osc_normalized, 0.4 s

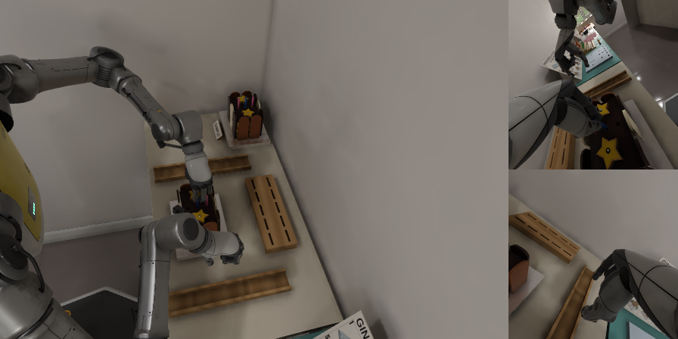R 509 -199 189, 0 0 -100, 98 -21 0, 38, tips 12 13 134, 16 88 135, 7 47 80, -11 43 71. L 517 36 176, -2 -5 -100, 1 100 -5, 0, tips 17 -42 135, 26 -56 136, 7 -56 136, -11 -45 65. Base. Camera 314 -623 1105, 34 56 -75, 90 -44 8

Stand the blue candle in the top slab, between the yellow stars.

[0.000, 0.000, 0.000, 0.000, 0.000, 0.000, 0.27, 0.000, 0.000, 0.000, 0.000, 0.000, 0.000, 0.000, 0.000, 0.000, 0.000, 0.000, 0.000, -0.001, 0.002, -0.066, 0.000, 0.000, 0.000, 1.00, 0.000, 0.000, 0.000, 0.000, 0.000, 0.000, 0.000, 0.000, 0.000, 0.000, 0.000, 0.000, 0.000, 0.000, 0.000]
